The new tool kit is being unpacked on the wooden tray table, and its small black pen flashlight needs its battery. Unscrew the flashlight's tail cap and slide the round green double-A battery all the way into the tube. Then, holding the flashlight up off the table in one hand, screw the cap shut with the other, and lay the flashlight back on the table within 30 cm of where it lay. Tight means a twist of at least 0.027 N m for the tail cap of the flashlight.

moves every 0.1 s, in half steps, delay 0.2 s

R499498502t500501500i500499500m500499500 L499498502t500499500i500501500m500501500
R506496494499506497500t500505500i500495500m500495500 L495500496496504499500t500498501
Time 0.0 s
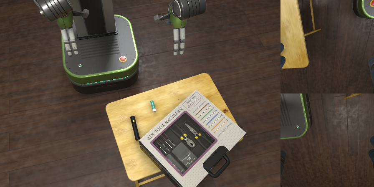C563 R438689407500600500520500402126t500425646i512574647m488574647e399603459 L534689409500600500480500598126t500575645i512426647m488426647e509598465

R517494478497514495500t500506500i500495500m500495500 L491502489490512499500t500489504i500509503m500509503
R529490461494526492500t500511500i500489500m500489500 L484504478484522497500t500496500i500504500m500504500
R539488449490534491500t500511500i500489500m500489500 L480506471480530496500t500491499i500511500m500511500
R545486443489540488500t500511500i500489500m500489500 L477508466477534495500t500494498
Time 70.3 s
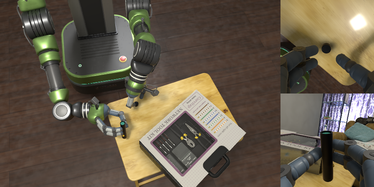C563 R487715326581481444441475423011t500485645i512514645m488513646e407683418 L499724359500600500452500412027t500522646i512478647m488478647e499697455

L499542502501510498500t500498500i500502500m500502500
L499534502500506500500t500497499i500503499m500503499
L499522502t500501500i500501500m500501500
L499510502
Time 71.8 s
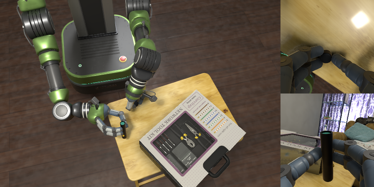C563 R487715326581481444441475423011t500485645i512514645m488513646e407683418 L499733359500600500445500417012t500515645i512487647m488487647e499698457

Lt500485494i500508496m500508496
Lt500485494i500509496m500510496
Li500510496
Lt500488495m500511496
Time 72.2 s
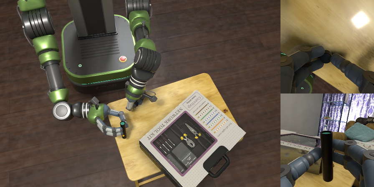C563 R487715326581481444441475423011t500485645i512514645m488513646e407683418 L499733359500600500445500417008t500513644i512487646m488488646e499698457

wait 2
L499474502
L499448496497500501500
R501498498496502507500 L499428477489502509500
R502500494494506513500 L500424454481502515500
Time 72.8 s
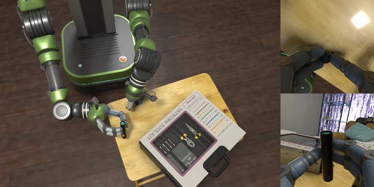C563 R487715326581481444441475423011t500485645i512514645m488513646e407683418 L499729358500600500445500417008t500513644i512487646m488488646e499697456

R506500489490510520500 L500426435474504521500
R507502485488512526500 L501432425471504526500
R507500483485512529500 L500438420468504528500
R506502481484514531500 L500440420468504528500
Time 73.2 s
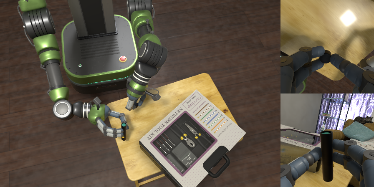C563 R488716324580486441441465428011t500485645i512514645m488513646e406686421 L499717348489599487444483419008t500513644i512487646m488488646e502694450

R506502481484514531500 L500440420468504528500
R506500481486514531500 L498442420468504528500
R507502485487512527500 L494462420469502526500
R504502489489510522500 L487484427474502521500
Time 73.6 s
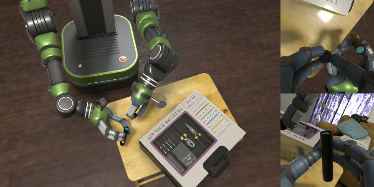C563 R489717320577495436443448436011t500485645i512514645m488513646e407688423 L498707333472591470447459426008t500513644i512487646m488488646e506689444

R502500492 L487502450483500514500
L488508471
hold
R499496502499500502500
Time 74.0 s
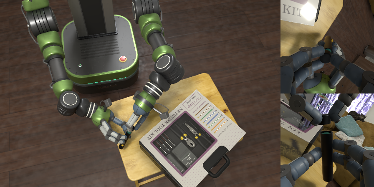C563 R490717318574499433446440441011t500485645i512514645m488513646e408688424 L496705323463584460451446431008t500513644i512487646m488488646e507685440

hold
hold
hold
L499502502500502500500
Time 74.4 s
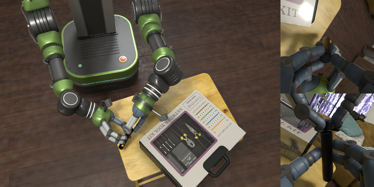C563 R490717318574500433447439441011t500485645i512514645m488513646e408688424 L496706322463584459451446432008t500513644i512487646m488488646e507685440

L497506501
L498506499
L498504499496506499500
L499502502483536482500
L499502502467572464500
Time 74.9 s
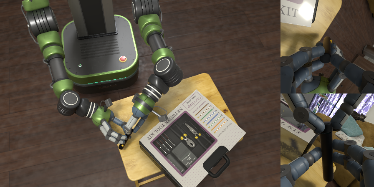C563 R490717318574500433447439441011t500485645i512514645m488513646e408688424 L496707322463584460451446432008t500513644i512487646m488488646e507685440

Ri500478489m500477488 L499500502456596453500
L497500501453606450500
L497500503453610450500
L497500503453610450500
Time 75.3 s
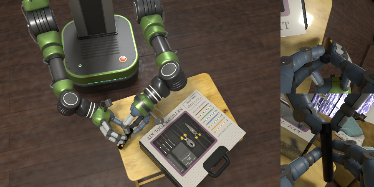C563 R490717318574500433447439441011t500485645i512514645m488513646e408688424 L496707322464584459419450469008t500513644i512488646m488488646e511677433

L498500506454610448500
L498500506452610447500
L498500506452610447500
L498500506454610446500
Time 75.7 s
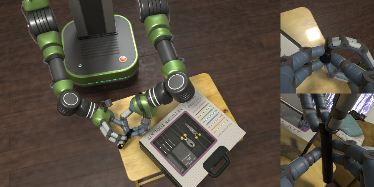C563 R490717318574500433447439441011t500485645i512514645m488513645e408688424 L496707322463583459410480539008t500513644i512488646m488488646e512661422

L498500508454610446500t500489496m500511495
L498500508454610446500
L498500506452610445500
L498500506453610443500
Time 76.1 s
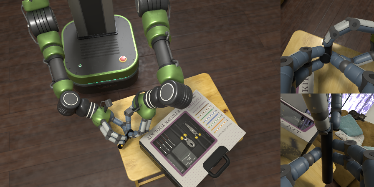C563 R490717318574500433446439441011t500485645i512514645m488513645e408688424 L496707322463583459453522586008t500513644i512488646m488488646e509648415

L499500504453610443500
L499502504453610443500
L499502502452608445500
L499502502450608445500
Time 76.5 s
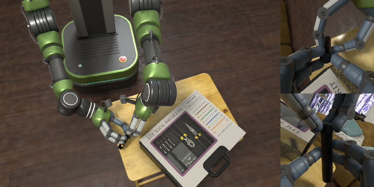C563 R490717318574500433446439441011t500485645i512514645m488513645e408688424 L496707322462583459524551583008t500513644i512488646m488488646e503656417

L500500500450608445500
Rm500478490 L500500500450610445500
L500500500450610445500
L500500500448608444500
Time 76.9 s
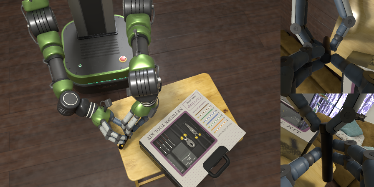C563 R490717318574500433446439441011t500485645i512514645m488513645e408688424 L496707322462583460580552531008t500513645i512488645m488489646e498670425

L498500499448608444500
L498500499448608444500
L497500501450608446500
L499498502451602449500
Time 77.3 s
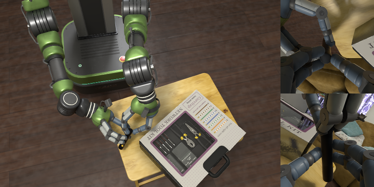C563 R490717318574500433446439441011t500485645i512514645m488513646e408688424 L496707322462584460590522461008t500513645i512488645m488489646e497682435

L501494503463572463500
L503492503
L503492503
hold
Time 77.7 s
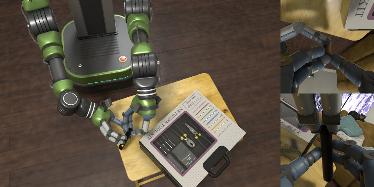C563 R490717319574500433447439441011t500485645i512514645m488513646e408688424 L496707322463584460557486419008t500513645i512488646m488489646e499688442

hold
hold
L499498502
L498500499t500491497i500507498m500507498
Lt500497499i500502499m500503499
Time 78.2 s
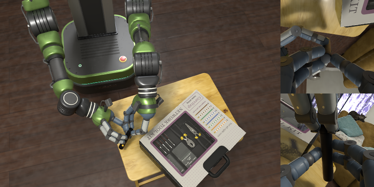C563 R490717318574499433447439441011t500485645i512514645m488513646e408688424 L496707322463583459555484418008t500513645i512488646m488489646e499688442

Lt500501500i500499500m500499500
Lt500502500i500498500m500498500
L499498502500502500500t500503500i500497500m500497500
Lt500504500i500496500m500496500
Lt500506500i500493500m500493500
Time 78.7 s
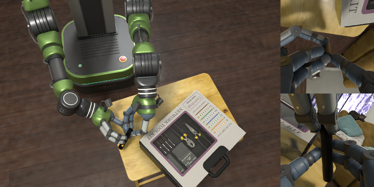C563 R490717318574500433446439441011t500485645i512514645m488513646e408688424 L496707322463583459555484418012t500515645i512486646m488486646e499688442

hold
Li500497500
hold
L499498502503494503500
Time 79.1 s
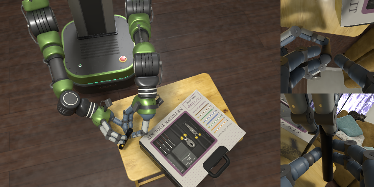C563 R490717318574500433446439441011t500485645i512514645m488513646e408688424 L496707322463583459554484418024t500521645i512480646m488480646e499688442

L499500502515464517500
L499500502531428535500
L499500504542404547500
L501498503547394550500
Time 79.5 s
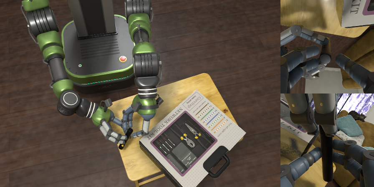C563 R490717318574500433446439441011t500485645i512514645m488513646e408688424 L496707322462583459564492424025t500522645i512479646m488479646e499686440

L501498503549390551500
L501496503549390551500
L499496502549390551500
L501496504549392551500
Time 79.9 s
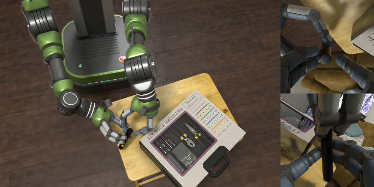C563 R490717318574500433446439441011t500485645i512514645m488513646e408688424 L496708322462583459592532479025t500522645i512479646m488479646e497677431

L501498504551392552500
L501498504551392552500
L501496504551392552500
L501496504549392551500
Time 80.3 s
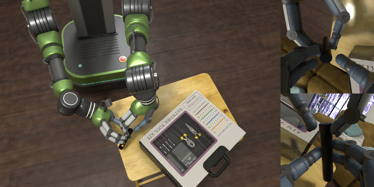C563 R490717318574500433446439441011t500485645i512514645m488513646e408688425 L496708322463583459569554548025t500522645i512479646m488479646e500664421

L498496506548392553500
L498498506548392553500
L498496506548392553500
L500496506548392553500
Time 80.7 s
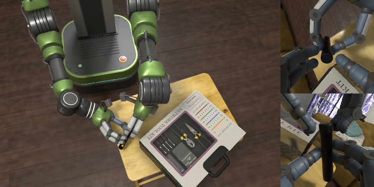C563 R490717318574500433446439441011t500485645i512514645m488513646e408688425 L496707322463584459505546589025t500522645i512479646m488479646e505651415

L498496506548392553500
L499498504548392555500
L497498503548392555500
L499496504548392555500
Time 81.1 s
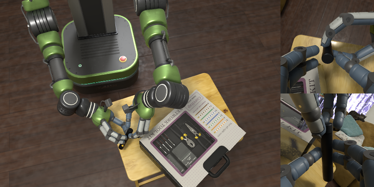C563 R490717318574500433447439441011t500485645i512514645m488513646e408688425 L496707322464584459438511578025t500522645i512479646m488479646e511653417

L496496505548392555500
L498496506548392555500
L497496503548392555500
L497496503548392555500
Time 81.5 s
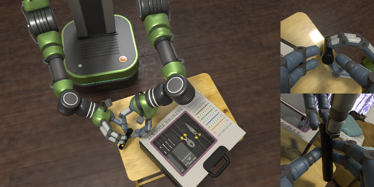C563 R490717318574500433447439441011t500485645i512514645m488513646e408688425 L496707322464584460407470521026t500522645i512479646m488479646e512669427

L497498501546392554500
L497498501543396551500
L497496501528426536500
L497494501515462519500
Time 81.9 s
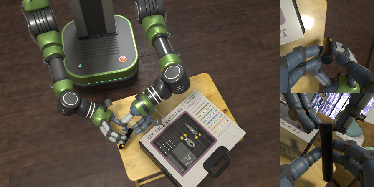C563 R490717318574500433447439441011t500485645i512514645m488513646e408688424 L496707322463584460430447452026t500522645i512479646m488479646e509683438

L499496502
Ri500479490m500477489 Lt500497500i500503500m500503500
Lt500496500m500504500
Li500504500
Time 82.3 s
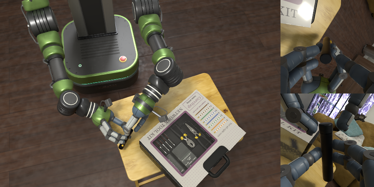C563 R490717318574500433447439441011t500485645i512514645m488513646e408688424 L496707322462583459451445432025t500522645i512480646m488479646e507685440

Lt500496500i500504500m500504500
Lt500496500m500504500
Lt500496500i500504500m500504500
Lt500496500m500504500
Lt500501500i500504500m500504500
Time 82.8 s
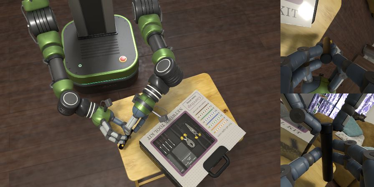C563 R490717318574500433447439441011t500485645i512514645m488513646e408688424 L496707322463583459451445432013t500515645i512486646m488486646e507685440

Li500504500m500499500
Li500504500m500499500
Lt500496499i500500499m500502499
Lt500491497i500503498m500507498
L497498501497506497500
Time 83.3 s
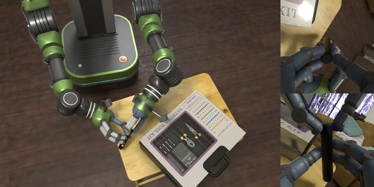C563 R490717318574500433446439441011t500485645i512514645m488513646e408688424 L496707322463583460451445432013t500517645i512488647m488486647e507685440

L499500502483536482500t500494498m500505499
L499500504467572464500t500493498i500505499m500506498
L499498504456598453500t500492497i500506498m500507497
L499498504451608449500t500491497
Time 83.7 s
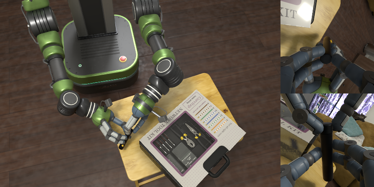C563 R490717319574500433447439441011t500485645i512514645m488513646e408688424 L496707322463584459440445442010t500514645i512488646m488487646e509683438

L499498504452612447500t500490496i500506498m500508497
L499498504452612447500t500489495i500507497m500508497
L499498504452612447500t500488495m500509497
L498498506452612447500
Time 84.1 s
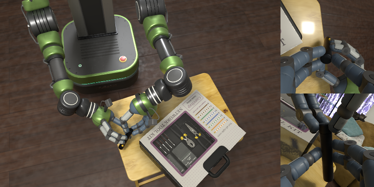C563 R490717318574500433447439441011t500485645i512514645m488513646e408688424 L496707322463584459407463507009t500514645i512489646m488488646e512669427

L498496506452612447500
L498496506452612445500
L498498506452612445500
L498498506452612445500
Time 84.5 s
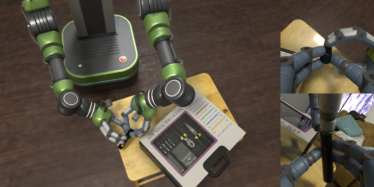C563 R490717318574500433447439441011t500485645i512514645m488513646e408688424 L496707322463583459429503570008t500513644i512489646m488488646e511652417

L500498506452612445500
L501498504450612445500
L501498504450612445500
L501498504450610445500
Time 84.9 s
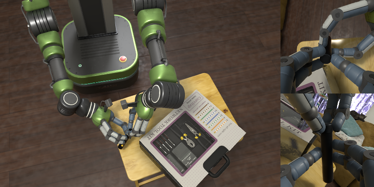C563 R490717318574500433447439441011t500485645i512514645m488513646e408688425 L496707322462583459494541591008t500513644i512489646m488488646e505651415

L499498502450610445500
L501498503454604446500
L501498503468574461500
L501498504484538478500
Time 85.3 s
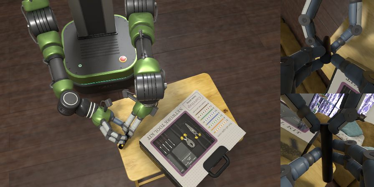C563 R490717318574500433446439441011t500485645i512514645m488513646e408688424 L496707322462583459562556556008t500513644i512489646m488488646e499665422

Lt500491497i500506498m500509497
Lt500493498i500505498m500507497
hold
hold
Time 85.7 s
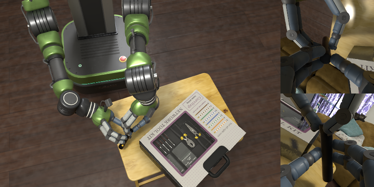C563 R490717318574500433446439441011t500485645i512514645m488513646e408688424 L496707322463584460580551533009t500514645i512489646m488488646e498669424

L499498502492516491500
L500498500484534484500
L500498500480548477500
L499498502478550476500
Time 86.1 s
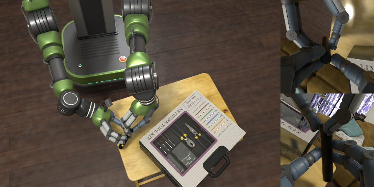C563 R490717318574500433447439441011t500485645i512514645m488513646e408688424 L496707322463584459583549527009t500514645i512488646m488488646e498670425

L499498502477550474500
L499498502476550476500
L500498500476552476500
L500498500476552476500
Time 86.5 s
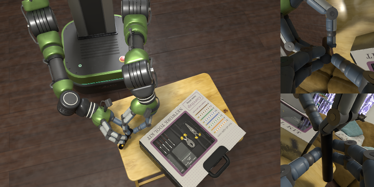C563 R490717318574500433446439441011t500485645i512514645m488513646e408688424 L496707322463584460592538495009t500514645i512488646m488488646e497676430

L501498503477550474500
L499498502477550474500
L499498502476550476500
L499498502476550476500
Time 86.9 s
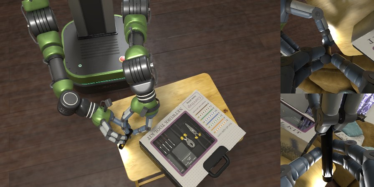C563 R490717318574500433446439441011t500485645i512514645m488513646e408688424 L496707322463584460590521462009t500514645i512488646m488488646e497682435

L500498500476550476500
L500498500476550476500t500491496i500507498m500508497
L500498500481540481500t500489495i500508497
L499498502486528485500i500510496
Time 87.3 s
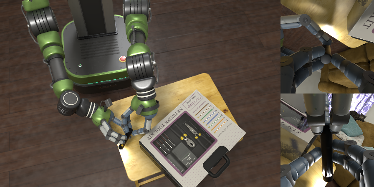C563 R490717318574500433446439442011t500485645i512514645m488513646e408688425 L496707322463584459576502435009t500514645i512488646m488489646e498686439

Rt500529484i500480491 L499498502505490504500m500508497
L499498502508482509500
hold
hold
